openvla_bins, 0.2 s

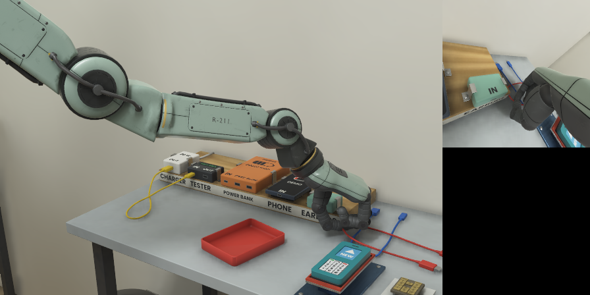R 239 165 1149, 7 93 36, 100 -6 -4, 0, tips 22 48 129, 25 65 131, 8 52 90, -13 49 80. Base. Camera 543, -3 -95 -32

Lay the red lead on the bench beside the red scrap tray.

127 127 127 128 128 128 0 129 132 125 130 123 125 128 128 127 128 128 126 128 128 128
